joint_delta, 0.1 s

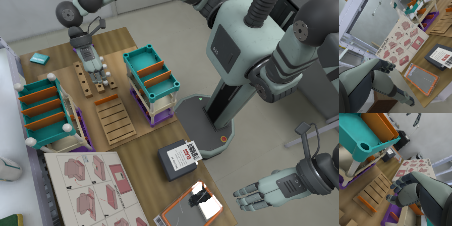R joints 122 13 44 55 19 -70 -96, 588 -73 1010, -1 0 -100, -6 100 0, 16, tips 12 25 104, 18 54 106, 3 54 105, -10 54 102. L joints 160 -3 -86 109 -76 -30 -19, 341 447 1118, 0 0 -100, -100 0 0, 81, tips 13 10 103, 18 -89 104, 3 -89 105, -11 -90 102. Torso joints 651. Base. Camera 575 385 1576, -24 -37 -90, -91 41 8

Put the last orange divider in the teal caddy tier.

R445503487496471540487501t500501500i500500500m500500500r500500500 L501500499500500499500500
